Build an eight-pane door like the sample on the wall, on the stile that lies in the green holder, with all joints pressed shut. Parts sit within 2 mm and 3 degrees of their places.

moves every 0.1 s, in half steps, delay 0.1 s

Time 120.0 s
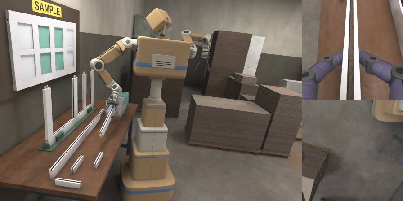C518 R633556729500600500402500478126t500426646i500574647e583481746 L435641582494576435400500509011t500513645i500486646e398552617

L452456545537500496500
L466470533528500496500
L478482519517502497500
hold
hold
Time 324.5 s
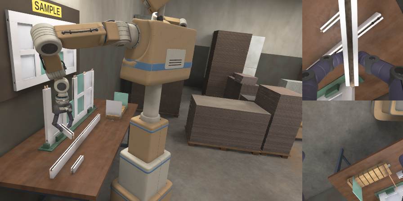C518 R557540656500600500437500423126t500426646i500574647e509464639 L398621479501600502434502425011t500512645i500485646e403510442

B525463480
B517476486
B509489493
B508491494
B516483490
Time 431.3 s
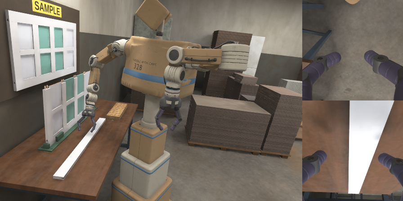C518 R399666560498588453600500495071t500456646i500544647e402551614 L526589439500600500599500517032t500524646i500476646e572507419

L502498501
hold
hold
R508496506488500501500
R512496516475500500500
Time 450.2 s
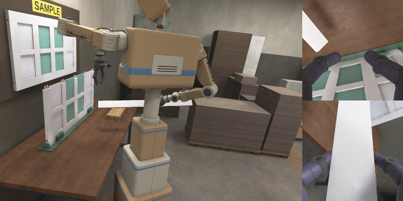C518 R504623619415542532481418554047t500468646i500532646e607570565 L418578567500600500470500405032t500524646i500476646e379496535

R409466493537472490500
R407464493537472492500
R410464495535472493500
R418466496533474491500
R439474497525480493500
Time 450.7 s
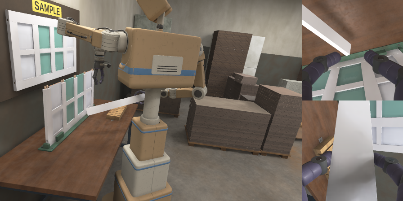C518 R480615617411539524464408518047t500468646i500532646e593577574 L418578567500600500470500405032t500524646i500476646e379496535

R460482498515486496500
R485488498508494498500
R498492499
hold
hold
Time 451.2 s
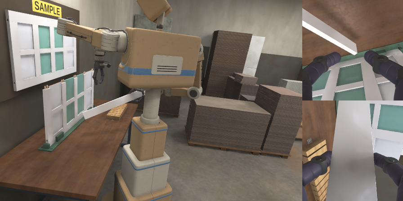C518 R472612617411540520460408505047t500468646i500532646e587578579 L418578567500600500470500405032t500524646i500476646e379496535

hold
hold
R504496499
hold
R504496499
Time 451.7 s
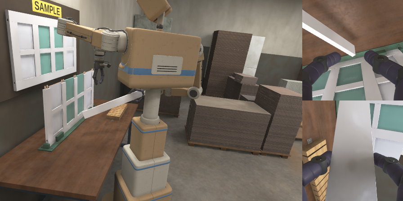C518 R473612617411540520460408505047t500468646i500532646e587578579 L418578567500600500470500405032t500524646i500476646e379496535

hold
R504496499
hold
L507500504499498498500t500499500i500501500
L516502512499494496500e510490516
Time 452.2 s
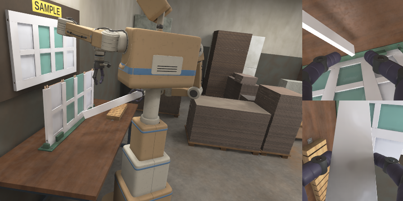C518 R473612617411540520460408505047t500468646i500532646e587578579 L418578567500600500470500405032t500524646i500476646e379496535

L531508531496484493500e520482536
L550516555493474487500e530494558
L565524574492466484500
L577530589491460480500
L582532594490456478500
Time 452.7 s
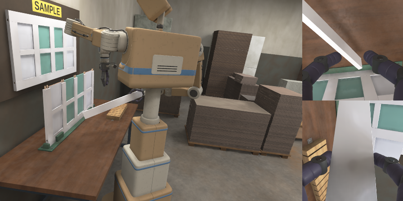C518 R473612617411540520460408505047t500468646i500532646e587578579 L429582580510599495490496401030t500523646i500477646e385496547

L587534597490454476500
L587532595490456476500
L587534597492456477500
L582530592493462481500
L575526580496470485500
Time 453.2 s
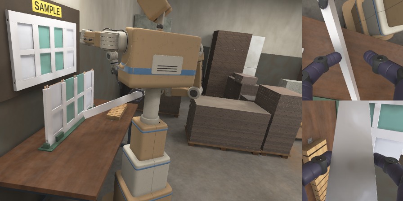C518 R473612617411540520460408505047t500468646i500532646e587578579 L451592605533594492526483405030t500523646i500477646e400508565

L562520564497478488500
L542512543
L522504521
L508500506
hold
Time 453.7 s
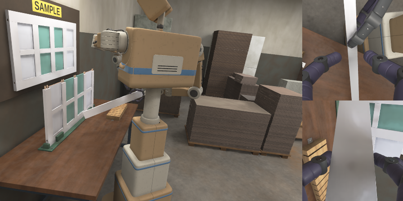C518 R473612618411540520460408505047t500468646i500532646e587578579 L463596618539592494537478409030t500523646i500477646e416514574

hold
hold
L507508496e507502502
L513520495500498500500e509506504
L517532494501496502500e514520505
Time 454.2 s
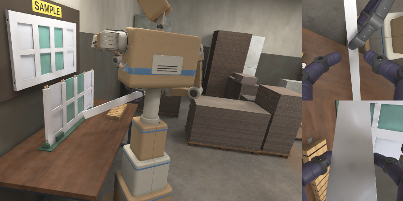C518 R473612617411540520460408505047t500468646i500532646e587578579 L464597618539592494537479409030t500523646i500477646e416514574

L519538493e516524506
L519538493500498500500e520528505
L515534494
L514526496
L511522495
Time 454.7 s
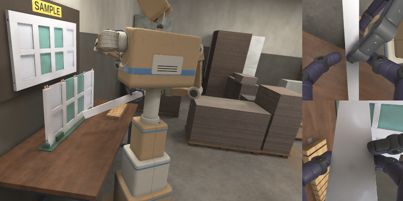C518 R473612618411540520460408505047t500468646i500532646e587578579 L468607618539592495538478410030t500523646i500477646e420520575

L505510497
hold
hold
Lt500495500i500504500
hold
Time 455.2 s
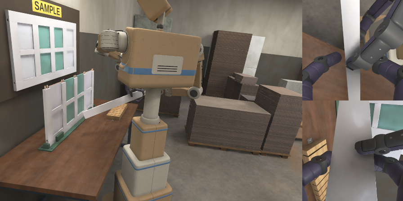C518 R473612617411540520460408505047t500468646i500532646e587578579 L469609618539592495539479410030t500523646i500477646e421522575

Lt500495500i500505500
Lt500495500i500505500
Lt500495500i500505500
Lt500495500i500505500
Lt500500499i500505500
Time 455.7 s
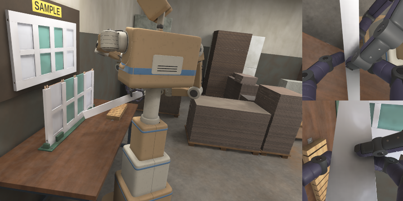C518 R473612618411540520460408505047t500468646i500532646e587578579 L469609618539592495539479410016t500516647i500484647e421522575

Lt500493497i500510496
Lt500480490i500527486
L501498496t500469482i500540473
Lt500467480i500542470
Li500542470
hold
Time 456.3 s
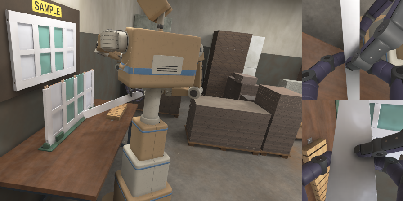C518 R473612618411540520460408505047t500468646i500532646e587578579 L469609618539592495539479410011t500514645i500486646e421522575

hold
hold
hold
L499494496
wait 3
R501498498t500518495i500472491
Rt500499500i500499500
Rt500498500i500502500
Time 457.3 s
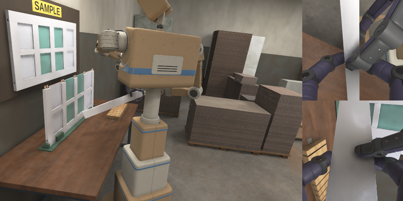C518 R473612618410540520461408505047t500468646i500532646e587578579 L469609618539592495539479410011t500514645i500486646e421522575

Rt500496500i500504500
Rt500494500i500507500
R499498498t500493500i500507500
Rt500496500i500504500
hold
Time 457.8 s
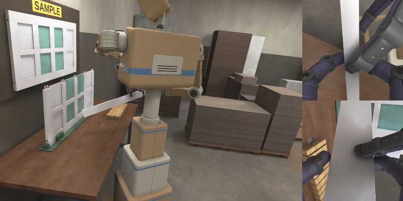C518 R473612618410540520461408505062t500461646i500539646e587578579 L469609618539592495539479410011t500513645i500486646e421522575

R505494495
R517490494
R532484489
R546478486
R556474485
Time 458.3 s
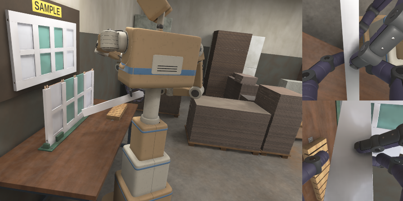C518 R476611617411540520460408505065t500459646i500540646e590577578 L469609618539592495539479410011t500513645i500486646e421522575

R558472485
R552476486
R539480490 Lt500469482
R523488492
hold
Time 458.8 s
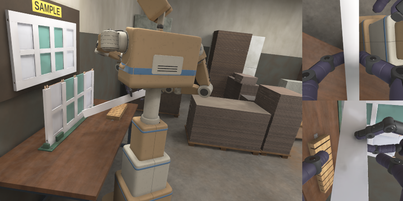C518 R490605614411540520460408506065t500459646i500540646e604572576 L469609618539592495539479410011t500513645i500486646e421522575

hold
hold
hold
R499496496
R497496495
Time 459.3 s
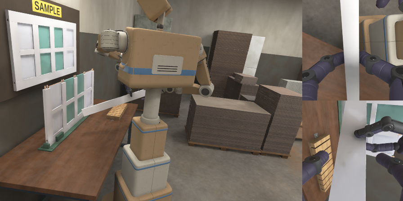C518 R491605614410540520461408505065t500459646i500540646e605571576 L469609618539592495539479410011t500513645i500486646e421522575

hold
hold
hold
Re506498521
Re515488550 Li500543469
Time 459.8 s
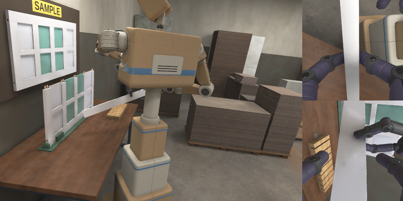C518 R491604613410540520461408505065t500459646i500540646e605572576 L469609618539592495539479410011t500513645i500486646e421522575

Re518480570
Re515476575
R499498496e509476574
Re502474572
Re497474567
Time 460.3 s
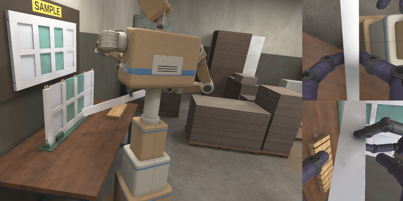C518 R491604613410540520461408505065t500459646i500540646e609567591 L469609618539592495539479410011t500513645i500486646e421522575

Re492474566
Re490476563
Re485476560
Re480476557
Re477474556
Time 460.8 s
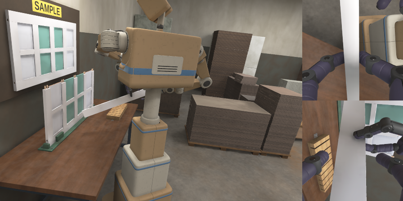C518 R491604613410540520461408506065t500459646i500540646e607561607 L469609618539592495539479410011t500513645i500486646e421522575

Re474476552
Re470474551
Re466474550
R499496496t500504500i500496500e463474549
R508490498498500492500t500512500i500488500e480470540
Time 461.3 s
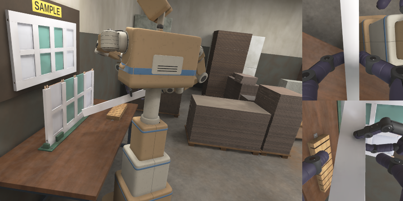C518 R491604613410539520461408506065t500459646i500540646e600554620 L469609618539592495539479410011t500513645i500486646e421522575

R521478501495500483500t500512500e502460532
R538460504489502468500t500512500i500488500e519428542
R555444506484502455500t500506499i500491499e514384562
R556440510486504454500t500502500i500498500e503368565
R549450514492504461500t500507498i500490497
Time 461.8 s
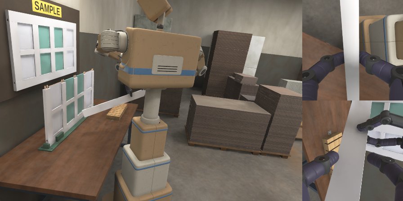C518 R498598615420558517443419512036t500474646i500526646e600539631 L469609618539592495539479410011t500513645i500486646e421522575

R538462513491502467500t500519494i500474490
R536468511491500467500t500502500i500497500e419344552
R535472514492502469500t500494502i500507503e384308539
R535476524494504470500t500489504e400318512
R536476528495504472500e439364487
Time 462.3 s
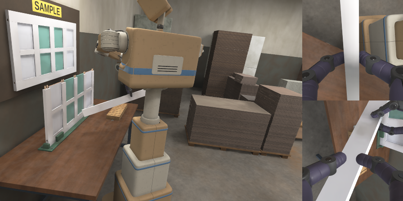C518 R509588618440579514424438519019t500480644i500516644e587503643 L469609618539592495539479410011t500513645i500486646e421522575

R550470524491502465500i500503501e470388473
R574464528487502450500e487396464
R589464533484506440500e498422468
R591466532483508436500e497458480
R576472523486506446500e492484494
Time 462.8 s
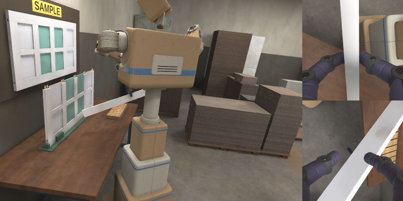C518 R525581626470595507408470526032t500475646i500524647e582475637 L469609618539592495539479410011t500513645i500486646e421522575

R551480514490504461500e488500503
R528488505494502477500e487506505
Re486504504
R503496495
Lt500470483i500543468
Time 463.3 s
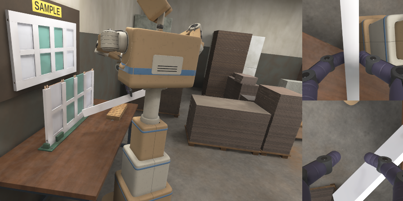C518 R538577630499600499405499530032t500475646i500524647e581474637 L469609618539592495539479410011t500513645i500486646e421522575

R499496496499500498500
hold
L497494497
L489490499501498502500
L479486499499496502500
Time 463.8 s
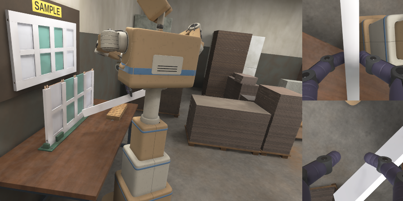C518 R538577630500600499405500530032t500475646i500524647e581473637 L469609618539592495539479410011t500514645i500486646e421522575

L461478502499492504500
L444470506499490504500
L436464506500490506500
L439468505500490506500
L455474503499492504500
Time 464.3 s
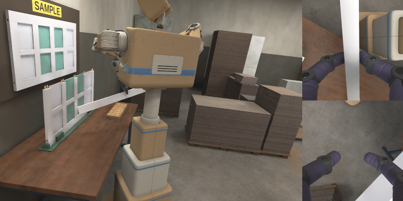C518 R538577630500600499405500530032t500475646i500524647e581473637 L458605620536593497545480413011t500514645i500486646e416518574

L471482501499494502500
hold
L497494497
hold
hold
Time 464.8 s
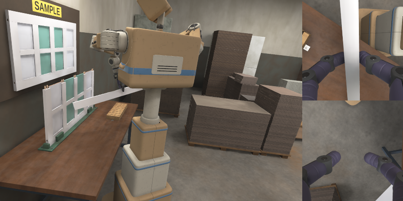C518 R538577630500600499405500530032t500475646i500524647e581473636 L452602621533594498550480415011t500514645i500486646e414516573

hold
hold
hold
L500496494
hold
